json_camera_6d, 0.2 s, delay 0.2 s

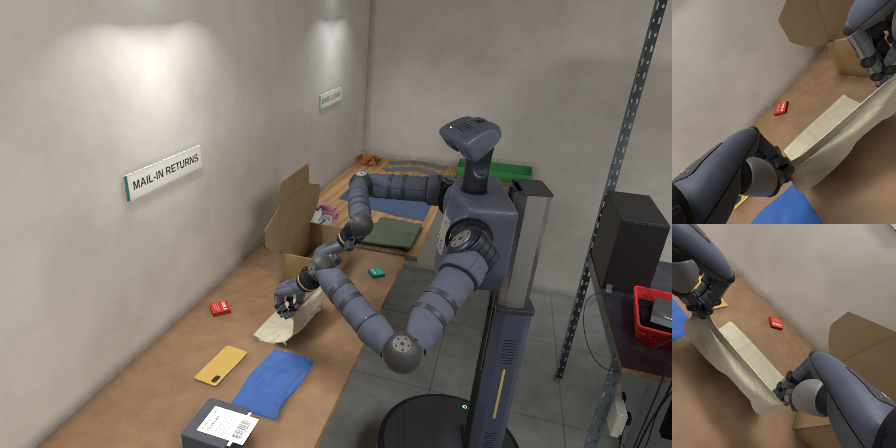R -39 171 1571, -6 91 42, -98 -14 16, 0, tips 14 50 123, 23 49 125, 2 49 126, -12 46 122, -28 49 110. L -128 255 1417, -6 90 43, 83 28 -48, 0, tips 13 -46 123, 21 -50 126, 2 -47 125, -12 -47 122, -28 -49 109. Base. Camera 1742, 3 -91 -41
{"right": {"position": [-0.039, 0.171, 1.571], "rotation": [-0.200, 0.398, -0.895, -0.978, -0.141, 0.155], "gripper": 0.000, "thumb": [0.014, 0.050, 0.123], "index": [0.023, 0.049, 0.125], "middle": [0.002, 0.049, 0.126], "ring": [-0.012, 0.046, 0.122], "little": [-0.028, 0.049, 0.110]}, "left": {"position": [-0.128, 0.255, 1.417], "rotation": [0.555, -0.328, 0.765, 0.830, 0.285, -0.480], "gripper": 0.000, "thumb": [0.013, -0.046, 0.123], "index": [0.021, -0.050, 0.126], "middle": [0.002, -0.047, 0.125], "ring": [-0.012, -0.047, 0.122], "little": [-0.028, -0.049, 0.109]}, "base": [0.000, 0.000, 0.000]}

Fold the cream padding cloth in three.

{"right": {"position": [-0.038, 0.175, 1.572], "rotation": [-0.199, 0.398, -0.896, -0.978, -0.140, 0.155], "gripper": 0.000, "thumb": [0.019, 0.078, 0.109], "index": [0.018, 0.031, 0.117], "middle": [0.005, 0.038, 0.120], "ring": [-0.012, 0.046, 0.122], "little": [-0.028, 0.050, 0.110]}, "left": {"position": [-0.127, 0.260, 1.418], "rotation": [0.556, -0.327, 0.765, 0.830, 0.278, -0.484], "gripper": 0.000, "thumb": [0.019, -0.073, 0.109], "index": [0.019, -0.032, 0.117], "middle": [0.005, -0.040, 0.120], "ring": [-0.012, -0.047, 0.122], "little": [-0.028, -0.050, 0.109]}, "base": [0.000, 0.000, 0.000]}
